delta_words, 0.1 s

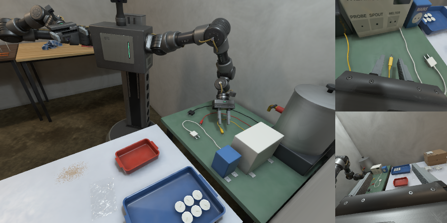R -412 175 795, 71 7 -70, -71 10 -70, 110. L 329 546 687, 1 67 -74, -100 0 -1, 35. Base. Camera 604, 3 58 81, 100 -5 0

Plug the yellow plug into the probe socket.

R right 0 L left 4 down 24 near 7 ccw 1 B500500500
